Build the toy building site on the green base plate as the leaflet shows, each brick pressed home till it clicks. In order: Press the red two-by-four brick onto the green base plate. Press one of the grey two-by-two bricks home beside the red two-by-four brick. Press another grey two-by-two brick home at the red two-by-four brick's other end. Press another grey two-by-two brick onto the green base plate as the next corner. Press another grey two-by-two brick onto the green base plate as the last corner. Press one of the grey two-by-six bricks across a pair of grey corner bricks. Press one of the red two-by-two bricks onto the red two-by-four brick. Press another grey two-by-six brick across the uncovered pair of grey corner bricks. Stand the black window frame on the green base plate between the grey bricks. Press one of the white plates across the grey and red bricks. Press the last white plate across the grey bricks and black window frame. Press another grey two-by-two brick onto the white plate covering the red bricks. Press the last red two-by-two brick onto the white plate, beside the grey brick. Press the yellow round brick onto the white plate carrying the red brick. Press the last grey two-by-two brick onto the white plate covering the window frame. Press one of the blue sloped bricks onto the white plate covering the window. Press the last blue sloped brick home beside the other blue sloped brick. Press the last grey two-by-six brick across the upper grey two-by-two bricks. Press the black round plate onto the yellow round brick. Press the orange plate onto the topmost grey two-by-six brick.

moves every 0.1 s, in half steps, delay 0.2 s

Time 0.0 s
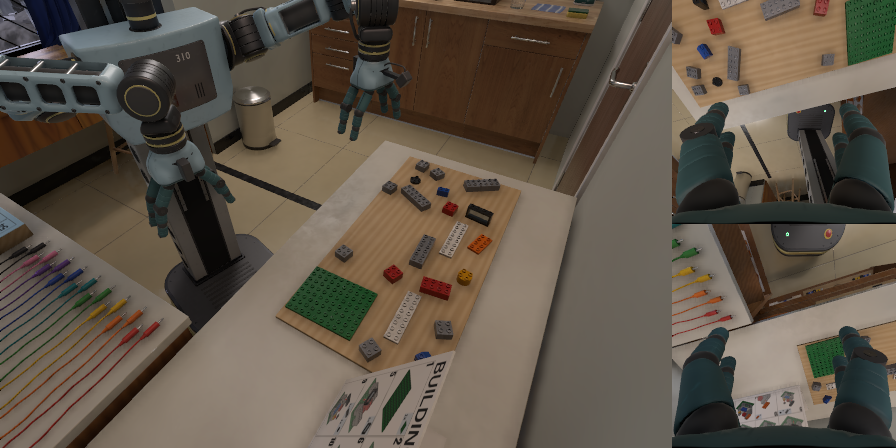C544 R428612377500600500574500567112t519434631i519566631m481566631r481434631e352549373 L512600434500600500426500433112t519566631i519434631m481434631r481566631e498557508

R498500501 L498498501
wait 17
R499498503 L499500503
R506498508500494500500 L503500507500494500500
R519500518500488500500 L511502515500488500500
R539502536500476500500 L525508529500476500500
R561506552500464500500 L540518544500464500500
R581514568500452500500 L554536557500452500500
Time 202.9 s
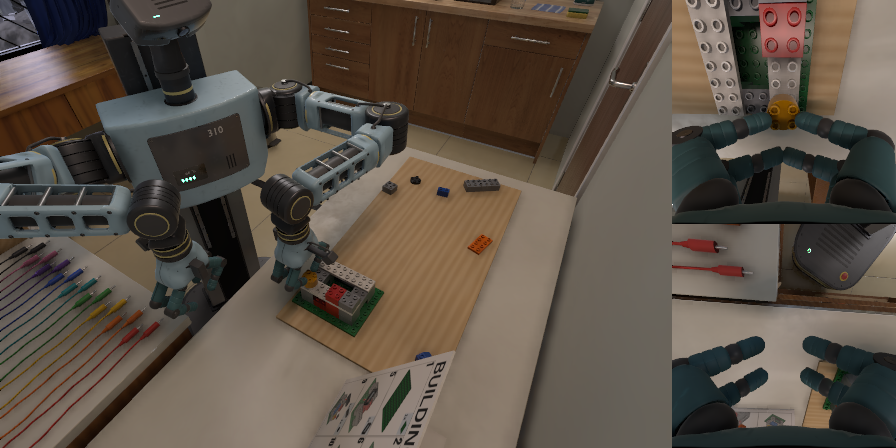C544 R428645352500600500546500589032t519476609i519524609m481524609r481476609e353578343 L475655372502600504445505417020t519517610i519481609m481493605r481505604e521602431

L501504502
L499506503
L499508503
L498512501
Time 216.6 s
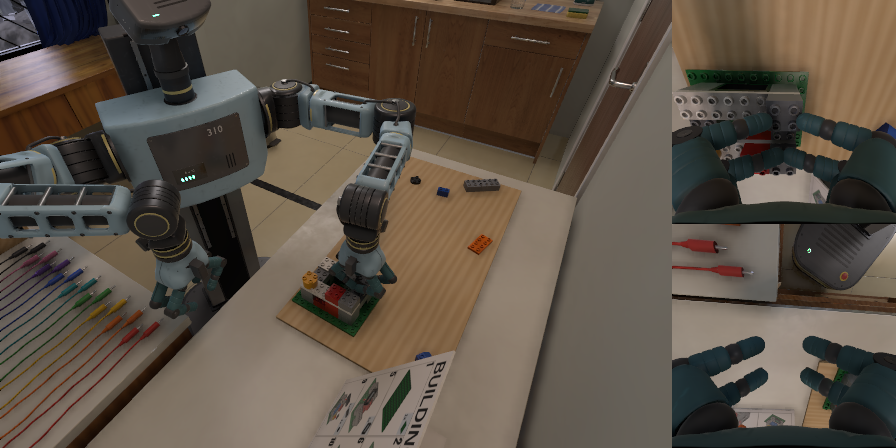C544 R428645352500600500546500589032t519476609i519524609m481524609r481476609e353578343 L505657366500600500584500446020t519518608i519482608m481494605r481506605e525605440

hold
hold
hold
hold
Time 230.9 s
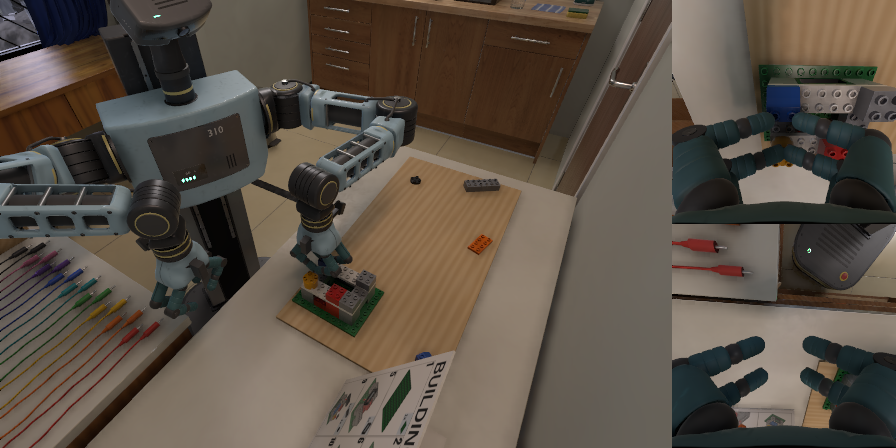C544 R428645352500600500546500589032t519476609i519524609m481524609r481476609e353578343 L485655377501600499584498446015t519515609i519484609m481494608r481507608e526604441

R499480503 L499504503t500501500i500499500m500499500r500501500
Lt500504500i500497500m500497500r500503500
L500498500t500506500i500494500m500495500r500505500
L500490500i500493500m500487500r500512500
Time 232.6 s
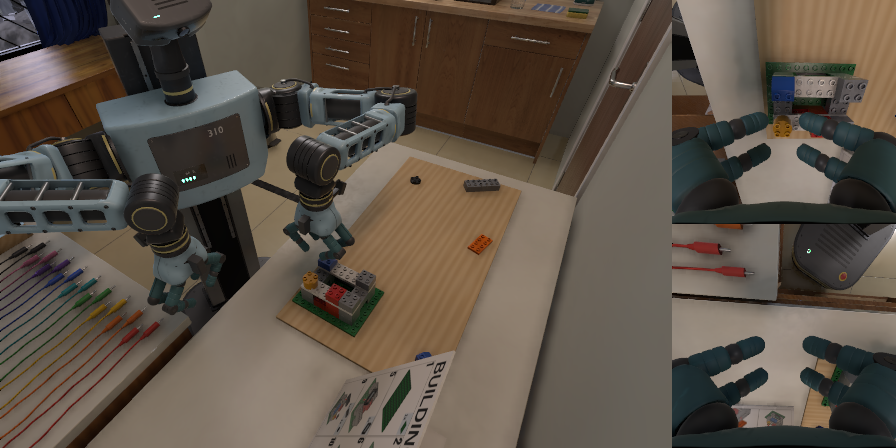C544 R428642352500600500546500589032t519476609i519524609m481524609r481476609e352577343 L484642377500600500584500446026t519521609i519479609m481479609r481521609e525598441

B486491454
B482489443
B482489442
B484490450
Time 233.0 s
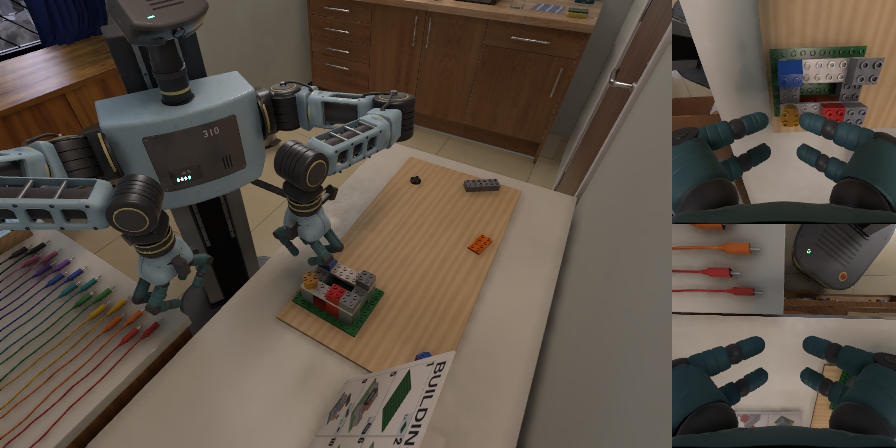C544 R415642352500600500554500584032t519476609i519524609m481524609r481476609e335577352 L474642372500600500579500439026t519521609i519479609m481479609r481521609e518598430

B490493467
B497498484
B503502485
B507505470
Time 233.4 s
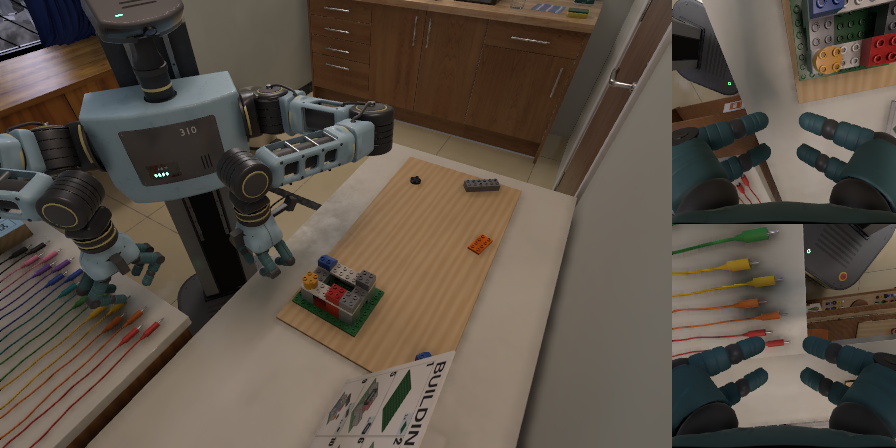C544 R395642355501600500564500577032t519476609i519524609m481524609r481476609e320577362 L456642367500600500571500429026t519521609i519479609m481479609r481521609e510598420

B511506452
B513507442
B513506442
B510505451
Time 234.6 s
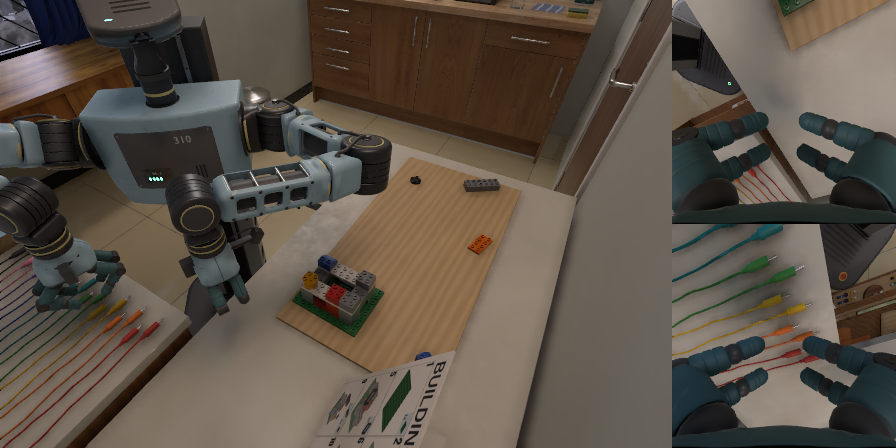C544 R380642351500600500579500562032t519476609i519524609m481524609r481476609e308577374 L442642351500600500554500416026t519521609i519479609m481479609r481521609e506598392

L570498505
L606498505500504500500
L640500504500506500500
L664500503500506500500
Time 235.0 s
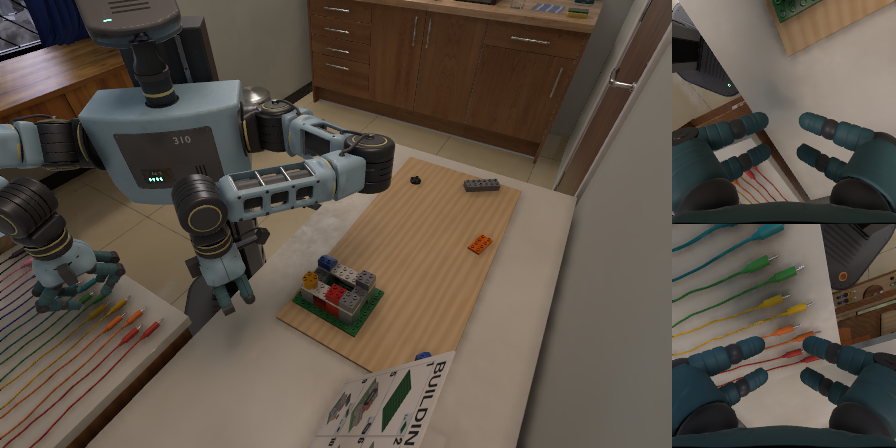C544 R380642351500600500579500562032t519476609i519524609m481524609r481476609e308577374 L448642351500600500553500415026t519521609i519479609m481479609r481521609e511599396

L678500499499508498500
L679498492499508498500
L677498482499508498500
L670500472501508497500
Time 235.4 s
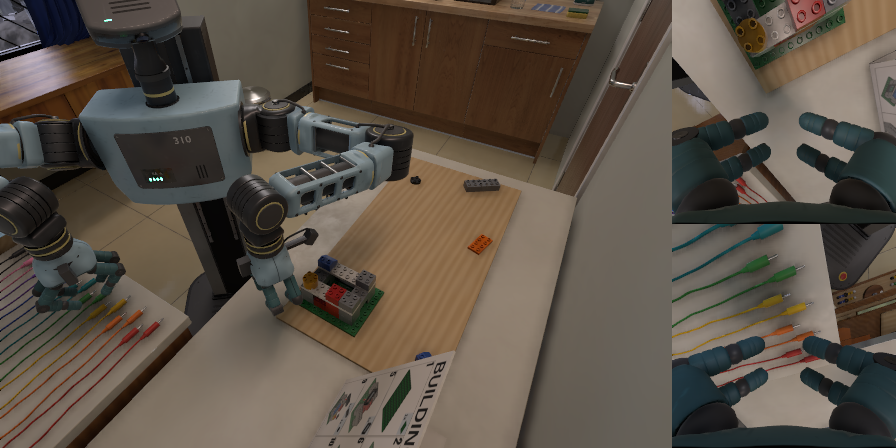C544 R380642351500600500579500562032t519476609i519524609m481524609r481476609e308577374 L472642350499600500550500414026t519521609i519479609m481479609r481521609e521602410

L664508462501508497500
L657522451501508497500e502502504
L650546439499508498500
L643570431498506496500
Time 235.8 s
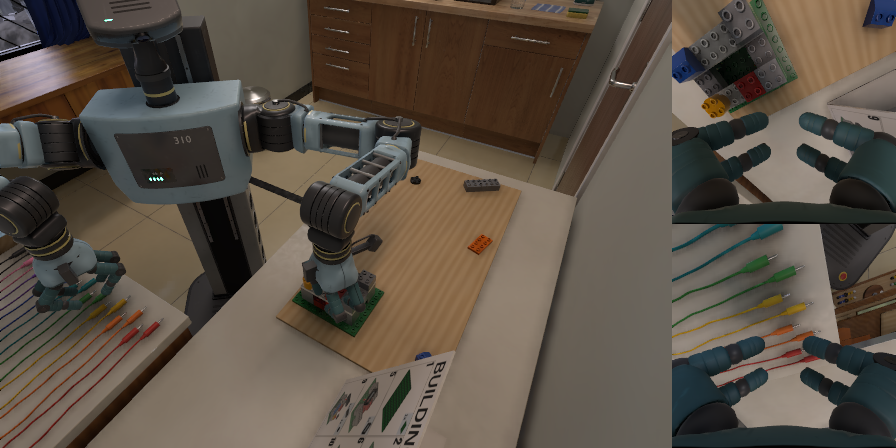C544 R380642351500600500579500562032t519476609i519524609m481524609r481476609e308577374 L497642346499600500547501411026t519521609i519479609m481479609r481521609e524603416

L631590430498506496500
L617598433498506496500
L590584447
L564564460
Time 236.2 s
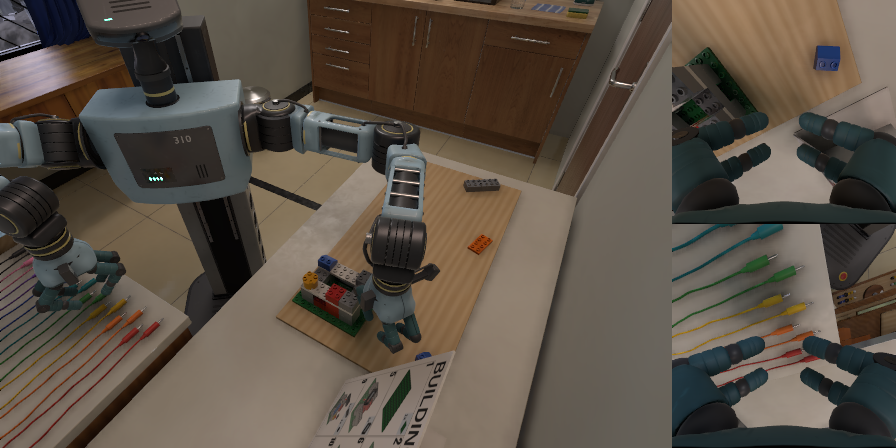C544 R380642351500600500579500562032t519476609i519524609m481524609r481476609e308577374 L518653335498600501543502410026t519521609i519479609m481479609r481521609e521605410

L536538478
hold
L505506496498502496500
hold
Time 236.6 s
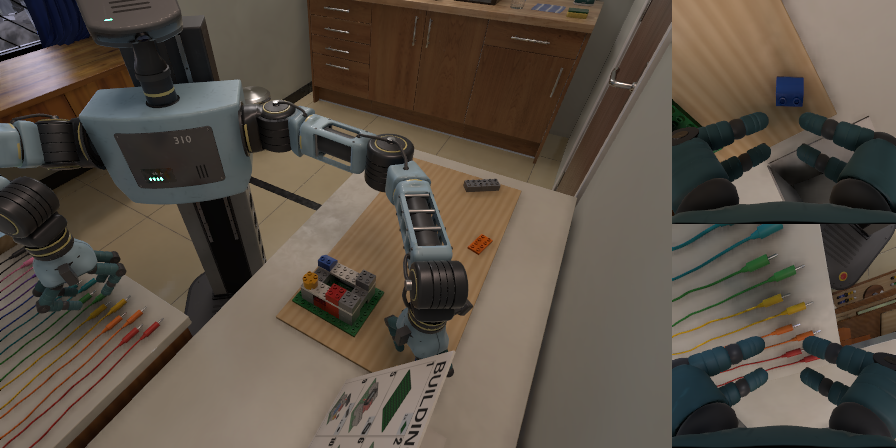C544 R380642351500600500579500562032t519476609i519524609m481524609r481476609e308577374 L529662329499600501542501409026t519521609i519479609m481479609r481521609e518608405

hold
hold
hold
hold
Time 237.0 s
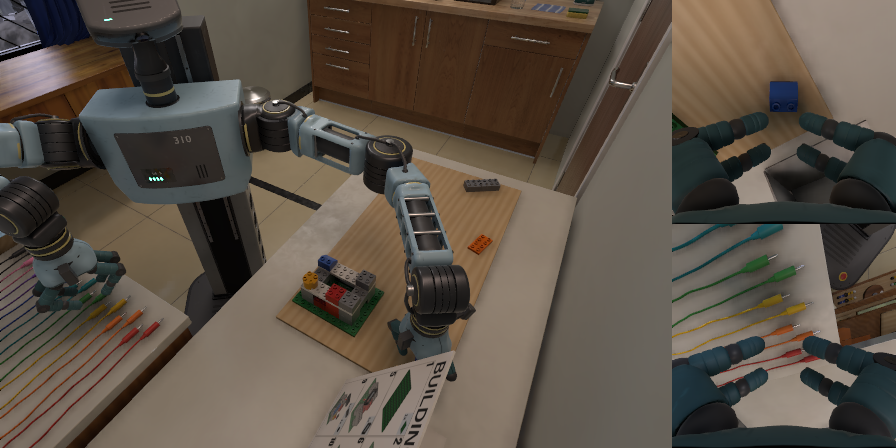C544 R380642351500600500579500562032t519476609i519524609m481524609r481476609e308577374 L529663329500600500541500409026t519521609i519479609m481479609r481521609e518608405

hold
L496498502
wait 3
L498506501
L499514503
L499524503
L499528503t500495500i500505500m500505500r500495500
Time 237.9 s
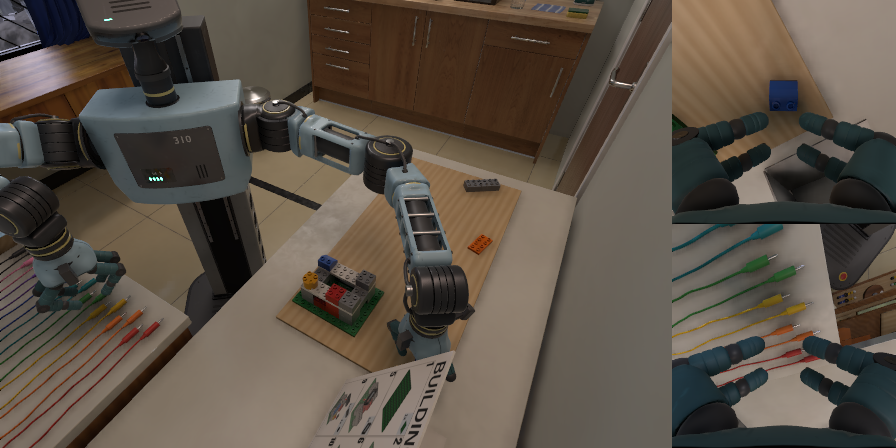C544 R380642351500600500579500562032t519476609i519524609m481524609r481476609e308577374 L529664329500600500541500409026t519521609i519479609m481479609r481521609e518608405

L499526503
L499522503t500495500i500505500m500505500r500495500
Lt500495500i500505500m500505500r500495500
Lt500495500i500505500m500505500r500495500
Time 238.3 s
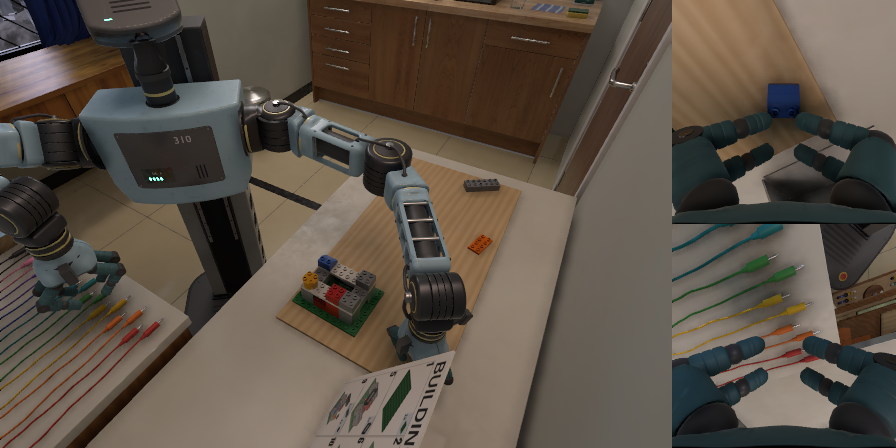C544 R380642351500600500579500562032t519476609i519524609m481524609r481476609e308577374 L529668329500600500541500409017t519516609i519483609m481483609r481517609e518610405

L496504502t500495500i500501500m500505500r500495500
Lt500500499m500505500r500495500
Lt500500499i500500499m500505500r500495500
L497506503m500505500r500495500
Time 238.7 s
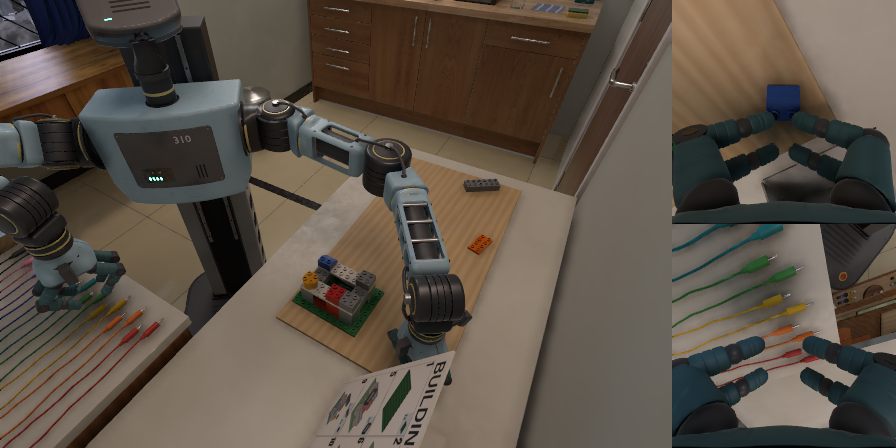C544 R380642351500600500579500562032t519476609i519524609m481524609r481476609e308577374 L529668329500600500541500409014t519514610i519484610m481489609r481511609e518610405

L499504503498500501500m500505500r500495500
L499502503t500499500i500501500m500501499r500499499
L499498503t500498499i500504498m500502497r500498497
L499494503
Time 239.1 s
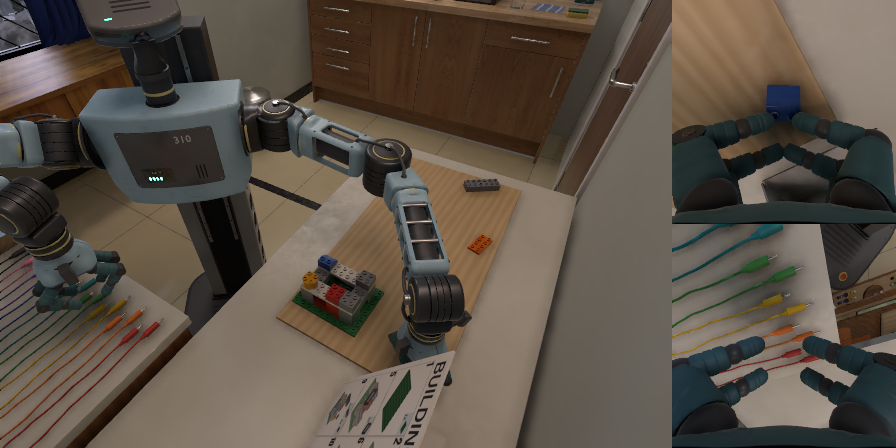C544 R380642351500600500579500562032t519476609i519524609m481524609r481476609e308577374 L529669329500600500541500409015t519515609i519484608m481493610r481507610e518610405

L497480503t500497499m500503498
L494462507500498500500r500498499
L482430519500494500500
L466404538500486500500
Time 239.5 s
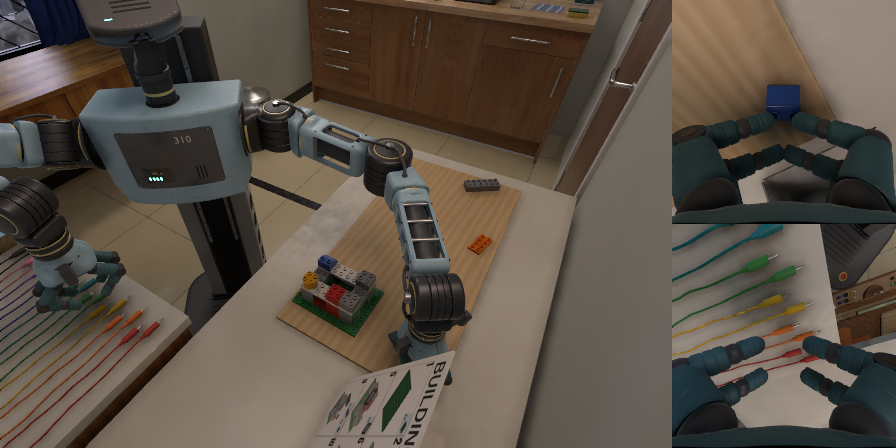C544 R380642351500600500579500562032t519476609i519524609m481524609r481476609e308577374 L529667329500600500541500409015t519514609i519484609m481494608r481507608e519609405

L443396565500476500500
L421404592500466500500
L402430613501460502500
L390460626503454501500
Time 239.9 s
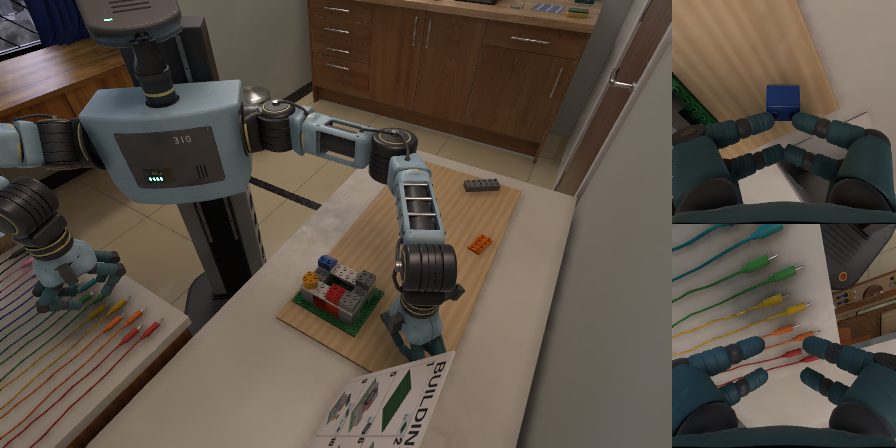C544 R380642351500600500579500562032t519476609i519524609m481524609r481476609e308577374 L522653336500600499550499413014t519514609i519484609m481494608r481507608e523605413

L385482633503452501500
L383494636503450503500
L389498629503452503500
L400500618503458503500
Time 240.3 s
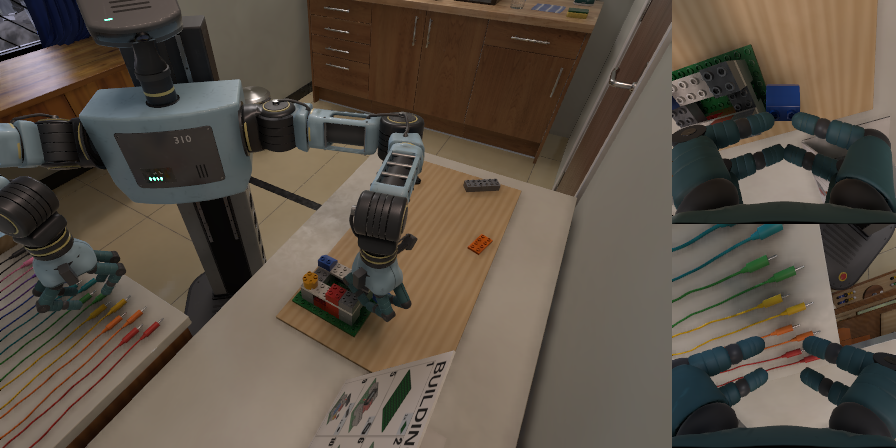C544 R380642351500600500579500562032t519476609i519524609m481524609r481476609e308577374 L506648355501600498569498428014t519514609i519484609m481494608r481507608e528605428

L420502594503466503500
L442502568503476503500
L465500541
L481500521
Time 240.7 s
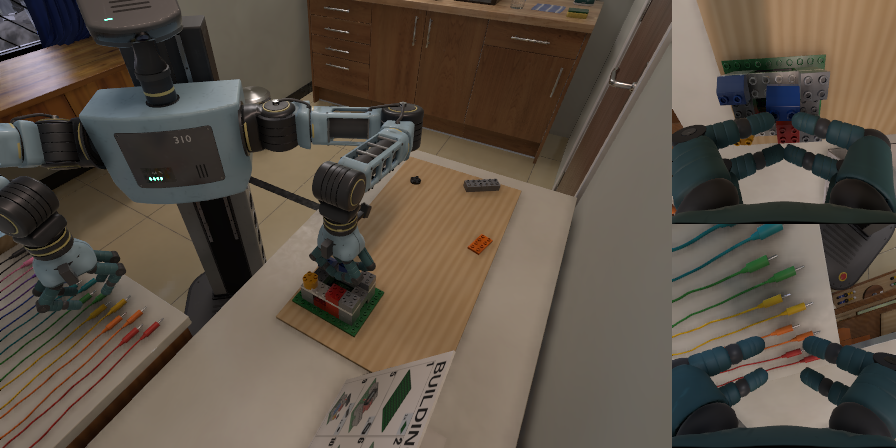C544 R380642351500600500579500562032t519476609i519524609m481524609r481476609e308577374 L493648370501600499582499443014t519514609i519484609m481494608r481507608e529605437

hold
hold
hold
hold
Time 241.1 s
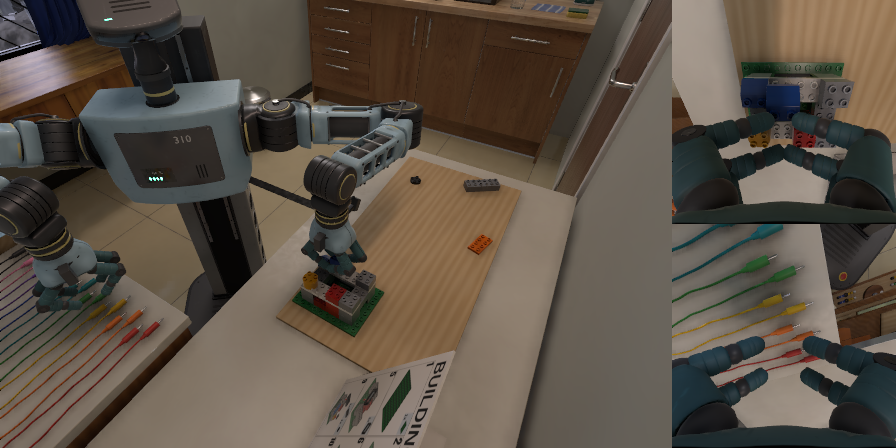C544 R380642351500600500579500562032t519476609i519524609m481524609r481476609e308577374 L491648373500600500583500445014t519514609i519484609m481494608r481507608e529605438

L500502500497498497500
L500508500496498495500
L501518502
L499528503497498497500
L499528503
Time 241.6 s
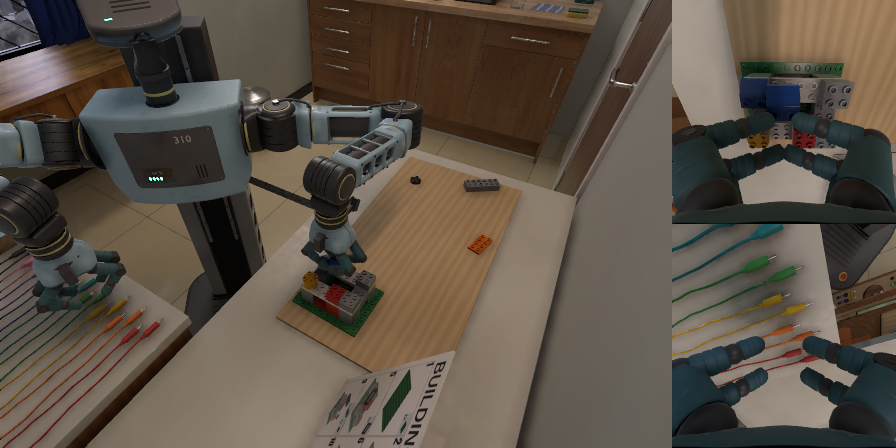C544 R380642351500600500579500562032t519476609i519524609m481524609r481476609e308577374 L491649372501600499584498445014t519514609i519484609m481494608r481507608e529605438

L499524503
hold
L497508503
hold
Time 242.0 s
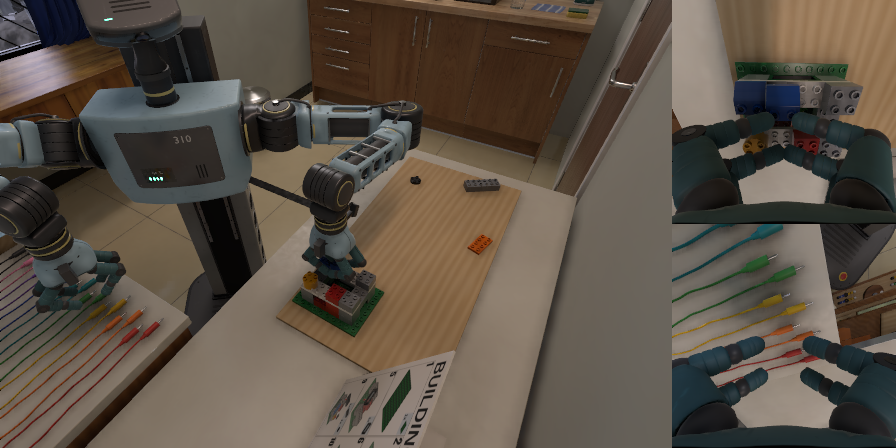C544 R380642351500600500579500562032t519476609i519524609m481524609r481476609e308577374 L491653373502600498584497446014t519514609i519484609m481494608r481507608e529606439

hold
hold
L498500501498500496500
L498500501498498494500
L498502501
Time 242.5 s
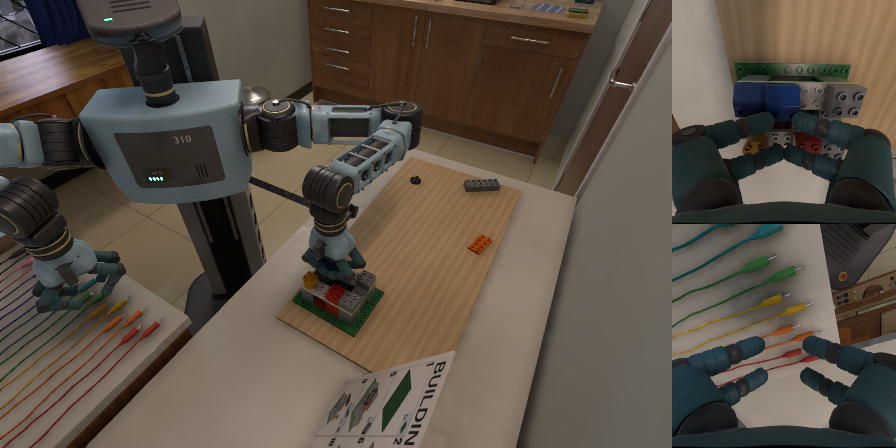C544 R380642351500600500579500562032t519476609i519524609m481524609r481476609e308577374 L491654373502600498584497446014t519514609i519484609m481494608r481507608e529606439

L498502501
L498504501
L498504501
L498506501
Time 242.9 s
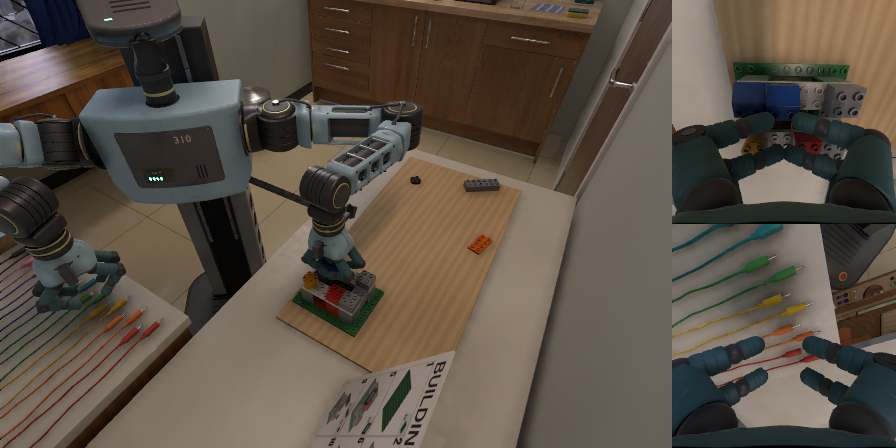C544 R380642351500600500579500562032t519476609i519524609m481524609r481476609e308577374 L491654373504600497585495447014t519514609i519484609m481494608r481507608e529606439

hold
L499506503
hold
hold
